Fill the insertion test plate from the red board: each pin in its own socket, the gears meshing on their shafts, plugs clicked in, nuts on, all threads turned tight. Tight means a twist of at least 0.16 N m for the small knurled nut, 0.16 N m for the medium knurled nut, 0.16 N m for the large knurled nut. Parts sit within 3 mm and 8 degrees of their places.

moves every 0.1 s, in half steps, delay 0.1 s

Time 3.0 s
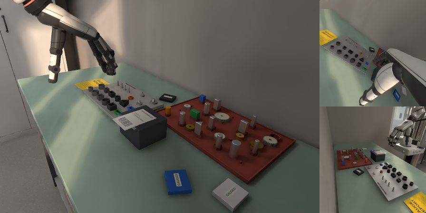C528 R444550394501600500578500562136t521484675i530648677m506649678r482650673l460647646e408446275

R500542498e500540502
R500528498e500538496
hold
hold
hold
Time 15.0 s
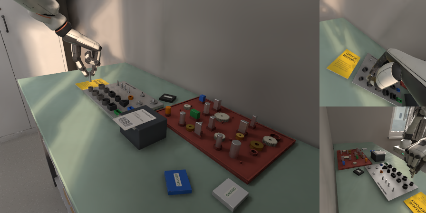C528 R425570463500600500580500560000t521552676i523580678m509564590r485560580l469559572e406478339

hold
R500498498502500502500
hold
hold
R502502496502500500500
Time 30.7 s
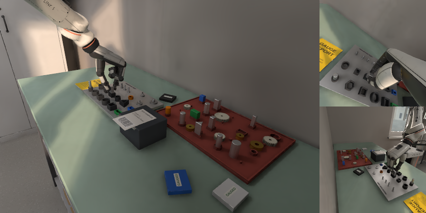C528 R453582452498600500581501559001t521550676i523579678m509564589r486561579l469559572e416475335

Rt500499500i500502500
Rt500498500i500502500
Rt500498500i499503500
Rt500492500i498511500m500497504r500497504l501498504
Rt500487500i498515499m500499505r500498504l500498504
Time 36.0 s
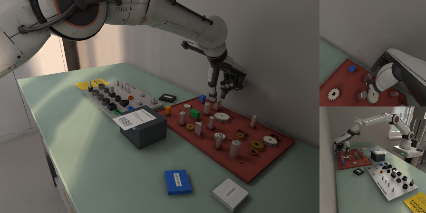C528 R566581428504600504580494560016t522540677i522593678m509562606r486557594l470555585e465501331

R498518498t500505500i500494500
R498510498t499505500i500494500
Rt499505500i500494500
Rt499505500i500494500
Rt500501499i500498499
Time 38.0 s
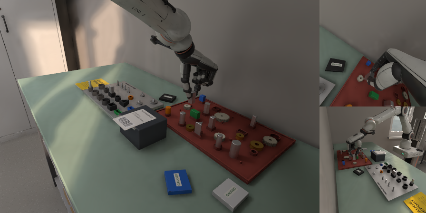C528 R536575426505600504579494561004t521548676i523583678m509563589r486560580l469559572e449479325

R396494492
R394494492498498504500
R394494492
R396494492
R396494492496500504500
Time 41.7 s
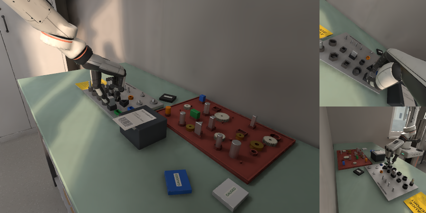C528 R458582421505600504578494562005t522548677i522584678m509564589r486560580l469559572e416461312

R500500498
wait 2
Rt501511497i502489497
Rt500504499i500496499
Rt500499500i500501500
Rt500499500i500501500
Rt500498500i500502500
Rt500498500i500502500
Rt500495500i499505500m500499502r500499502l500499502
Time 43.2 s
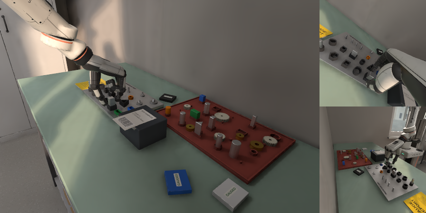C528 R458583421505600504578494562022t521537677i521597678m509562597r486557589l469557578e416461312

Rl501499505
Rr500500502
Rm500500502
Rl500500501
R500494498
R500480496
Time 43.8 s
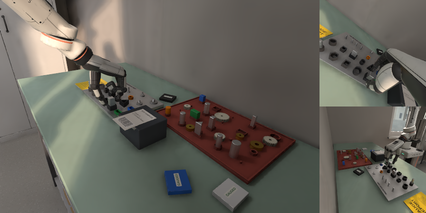C528 R458582421505600504578494562022t521536677i522597678m509561605r486557594l470556585e416461312

R504462496
R523448491
R545444485
R570458476
R588474473500500502500
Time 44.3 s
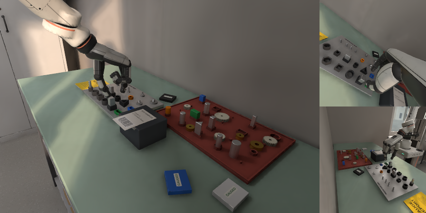C528 R467571418505600504578494562022t521536677i522597678m509561605r486557594l470556585e417458305

R600488470
R606494466498502502500
R608498464
R608498466
R606498464500500500500
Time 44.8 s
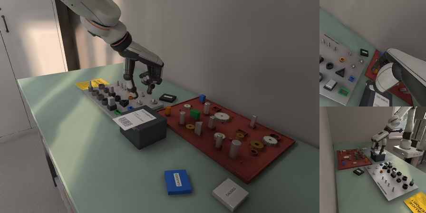C528 R495570410503600502579497562022t521536677i522597678m509561605r486557594l469556585e425459305

R606496464500502500500
R606496464500502500500
R606496464500502500500
R606498464
R606498464498502500500
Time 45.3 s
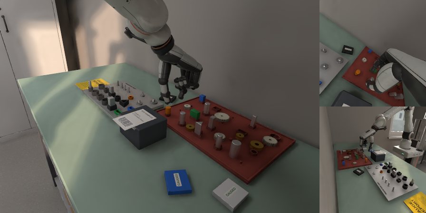C528 R524570401501600501579499561022t521536677i522597678m509561605r486557594l469556585e436463307

R602498466
R596500470
R584506473
R572512476500500500500
R545522483
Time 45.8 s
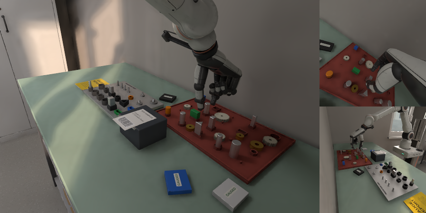C528 R548571393499600500579501561022t521536677i522597678m509561605r486557594l469556585e450470310

R527526490
R508516494
R502504496
R498498498500502498500
hold
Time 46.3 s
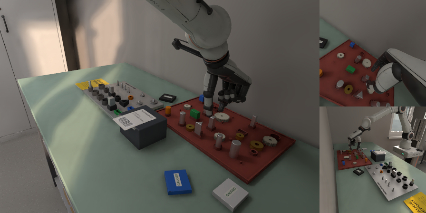C528 R552575391499600500580500561022t521536677i522597678m509561605r486557594l469556585e453472310

hold
R498510500t500503500i500496500
R496522500t500505500i500493500
R496528500t500505500
R496526500t500505500i500493500
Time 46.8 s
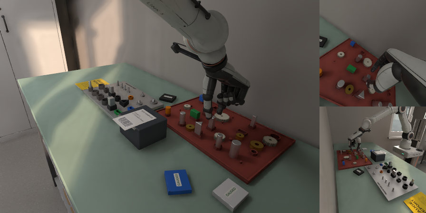C528 R552578392500600500580500560016t522540677i522592679m509561605r486557594l469556585e453473311

R498524498t500504500i501493500
R498520498t500504500i501493500
R500510498t500505500i501493500
Rt499505500i500493500
Rt499505500i500493500
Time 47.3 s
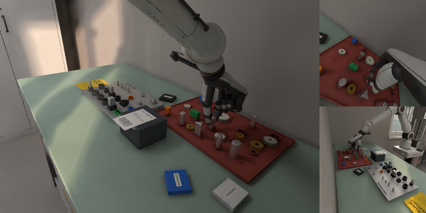C528 R552584392500600500580500560004t522547677i523582679m509562606r486557594l469556585e454475312

R498498498t500503499i500495498m500500499
Rt502509497i502490496m500500496r500501497l501500497
Rt502515495i503485494m500499495r500500496l501501496
Rt502516495m500500495r500500496
Rt501516495i502484494m500500495r500500496l501501496
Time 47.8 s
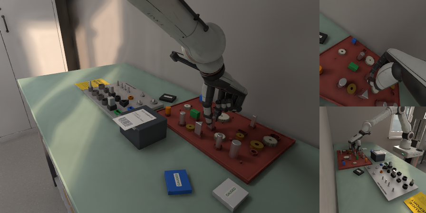C528 R551584392500600500580500560001t521548677i523580679m509561601r486557590l470556581e454475312

R500494498m500500496r500500496
R500480498m500500496r500501496l500501497
R498462500t502516496m500500496r500501496l500501497
R488444503m500500496r499501496l500501497
R473438508m500500496r499501496l500501497
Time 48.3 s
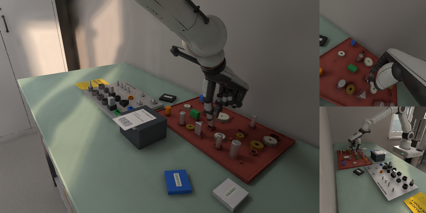C528 R551577392500600500580500560001t521548677i523580678m509562594r486558584l470558576e452472311

R463450516500496500500t502516495m500501496l500501497
R455470519500490500500r500502497
R457484517500482500500m500502498
R461490516500474500500
R453494519500468502500
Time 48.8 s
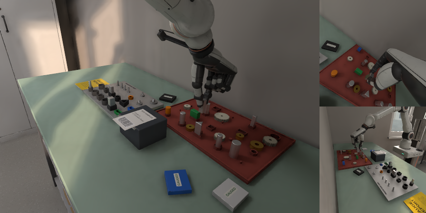C528 R540569397501600500572499570002t521548677i523580678m509564590r486560580l469559573e446468309

R438496526500466502500
R426498532502466502500
R418498535502466502500
R414498537502464502500
R414498537502464502500
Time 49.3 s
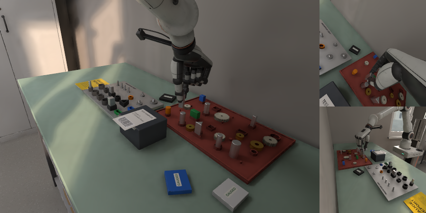C528 R521569406501600500546500589002t521548677i523580678m509564590r486560580l469559573e441466309

R412500537500464502500
R414500537500466502500
R416498537502466504500
R414500537502464504500
R414498537502464502500
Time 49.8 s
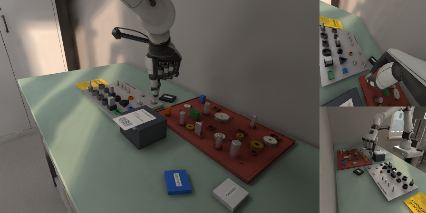C528 R500569416501600500518500598002t521548677i523580678m509564590r486560580l469559573e437465310

R414498537502464502500
R412498537500464504500
R414500537500466504500
R414500537502466502500
R414500535502464502500
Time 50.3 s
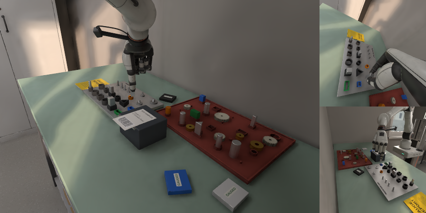C528 R474569428501600499481501598002t521548677i523580678m509564590r486560580l469559573e433466316

R416498535502464502500
R416498537500464504500
R420500533500466504500
R430500530502468502500
R447500523502468502500
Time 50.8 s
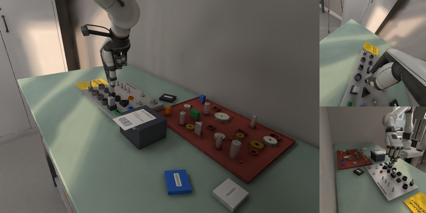C528 R453569438501600499451501587002t521548677i523580678m509564590r486560580l469559573e431470324

R459502516500470502500
R461508516500480502500
R457514517502492502500
R463520514502498502500
R478524507
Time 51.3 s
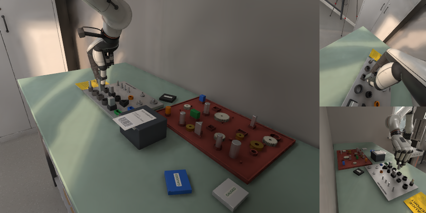C528 R442572442500600500438501578002t521548677i523580678m509564590r486560580l469559573e430474330

R492516502
hold
hold
hold
R502502498500504500500
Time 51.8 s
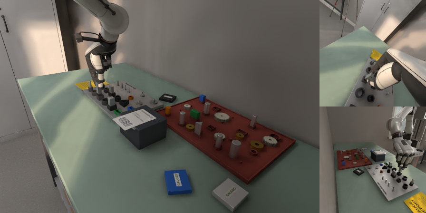C528 R440575443500600500438500578002t521548677i523580678m509564590r486560580l469559573e430475331

R502506498500506498500
R502510498500504498500
R500510498
R500516498
R500518498t503516495r499501499
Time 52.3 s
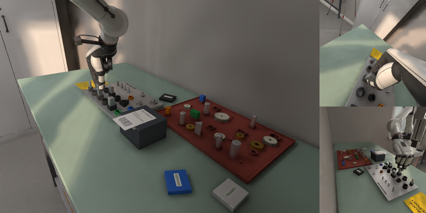C528 R441578444501600499440501580002t521548677i523580678m509564590r486560580l469559573e430475331

R498516496
R498514496
R500510498
R500506498
hold
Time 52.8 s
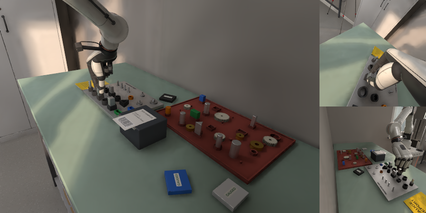C528 R441582444501600499440501580002t522548677i523580678m509564590r485560579l469559572e430476333

hold
Rt501508498i501492498
Rt500499500i500499500
Ri500501500
Rt500499500i500501500
Rt501498500i500502500
Rt500497500i499503500
Rt500492500i498511499m500497504r500500504l501498503
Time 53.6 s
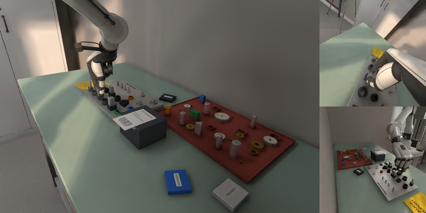C528 R441582444501600499440501580007t522545677i523582679m509564590r485560579l469559572e430476333

Rt500488500i499516499m500499505r500498505l501496505
Rt500487500i499516500m500499510r501496506l500499506
Rt500493500i500509500m500500507r500498507l500499504
Rt500498500r500499506
Rm500500503r500501505l501500502
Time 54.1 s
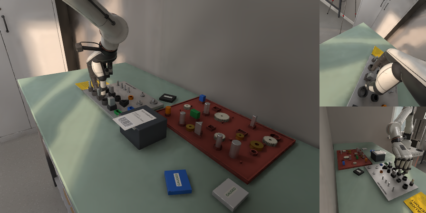C528 R441582444501600499440501580029t521531677i521601678m509562600r486557589l469556580e430476333

Rt500501500m500500503r500500503l501500502
Rm500500503r500500503l501500502
Rm500500503l500500502
Rl500500503
Rm500500502
hold
R500488496
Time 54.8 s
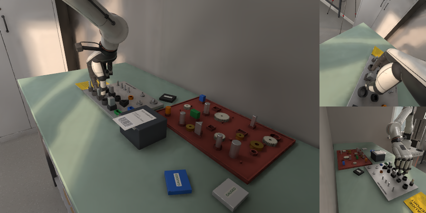C528 R441582444501600499440501580029t521532677i522601678m509562605r486557594l469556584e430476333

R500472496
R511454491
R525446481
R540450470500506500500
R550466461498514500500
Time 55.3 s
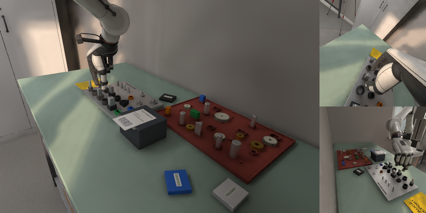C528 R445573441501600500441501581028t521532677i522602678m509562605r486557594l469556584e430472327

R561482454498520500500
R573492446500522500500
R582496439500524500500
R586498435498522500500
R586498437498522500500
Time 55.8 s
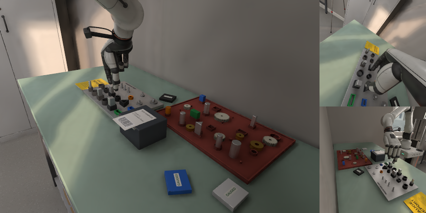C528 R463570427500600500458500591028t521532677i522601678m509562605r486557594l469556584e433467317

R586498437498522500500
R588498435500522498500
R588498433500520498500
R586498435498520500500
R586498437498522500500
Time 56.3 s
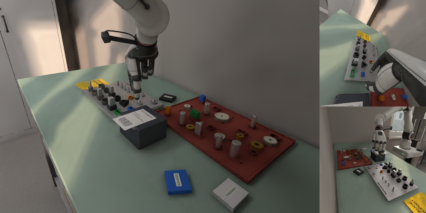C528 R485570412500600500475500597028t521532677i522601678m509562605r486557594l469556584e436464310

R584500437498522498500
R586498437498522498500
R586498437498520498500
R586498437500520498500
R586498435500522498500
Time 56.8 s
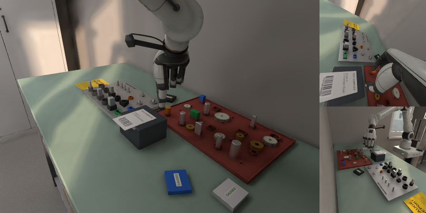C528 R508570395500600500495500600028t521532677i522601678m509562605r486557594l469556584e442464304

R586498435498522498500
R586500437498522498500
R586500439498522498500
R588498437500522498500
R588498435500522498500
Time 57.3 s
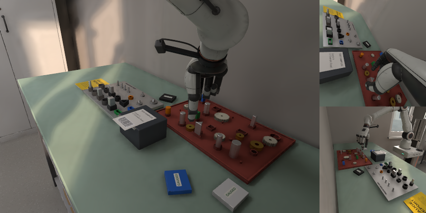C528 R531570378500600500516500599028t521532677i522601678m509562605r486557594l469556584e448466299

R580500439498522498500
R571500446498524498500
R563504454500520498500
R557510459500514498500
R544518469498508498500
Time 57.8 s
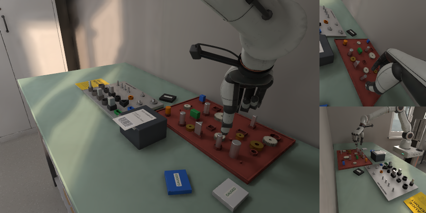C528 R552570363499600500536500593028t521532677i522602678m509562605r486557594l469556584e456469295

R527524482
R511522489
R502510496500500498500
hold
hold
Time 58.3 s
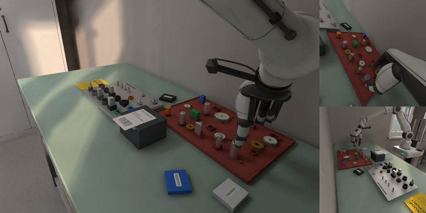C528 R560575358500600500539500592028t521532677i522601678m509562605r486557594l469556584e461473295

hold
hold
hold
R496498500
hold
R498498500
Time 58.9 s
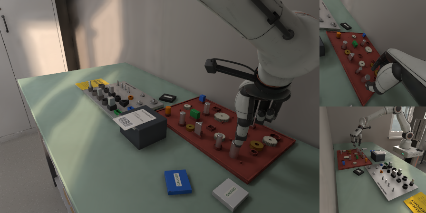C528 R559575358500600500539500592028t521532677i522601678m509562605r486557594l469556584e461472295

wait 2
R498510498t500503500i500497500
R498522498t500506500i500495500
R498528498i500495500
R498524498t500505500i500495500
R496524498t500504500i500495500
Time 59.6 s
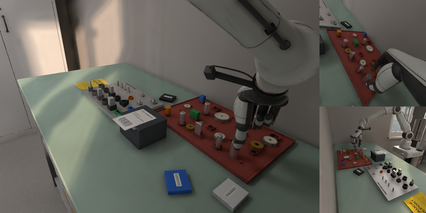C528 R559580358500600500539500592020t522537677i522597678m509562605r486557594l469556584e462474296

R496522498t500504500i500495500
Rt500505500i500495500
R500500500t500504500i500495500
Rt499504500i500494500
Rt499505500i500494500
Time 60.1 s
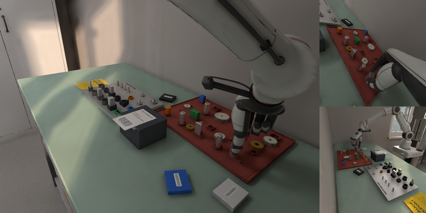C528 R559584358500600500539500592010t522544677i522589678m509562605r486557594l469556584e463475296

Rt500501499i500498499
Rt501507498i501494498m500500499r500500499l501500499
Rt502512496i502489496m500499495r500500496l501501496
R498498498t502516496i502486496
Rm500500495r500500496l501501496
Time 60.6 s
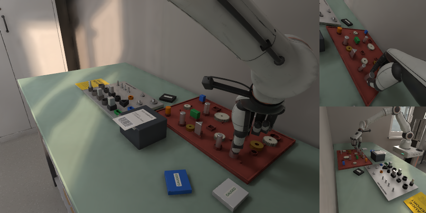C528 R559584358500600500539500592007t521546676i522586678m509562602r486557591l470557582e463475296

Ri502486496m500500495r500500496l501501497
R498488500r500500496l501501497
R498470500m500500496r500501496l500501497
R498446500m500500496r500501496l500500497
R498428500m500500496r500501496l500501497
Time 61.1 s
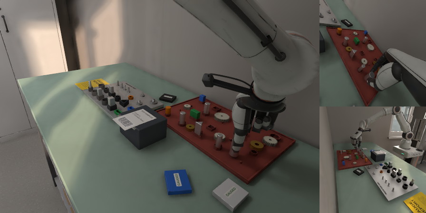C528 R559581358500600500539500592007t521546676i522586678m510562596r486557586l470558577e462474296

R485422509m500500496r499501496l500501497
R463428524500502502500
R439446540500508502500m499501497r499502498
R423468549500520500500
R415486555500526500500m500502499r500502499l500500499
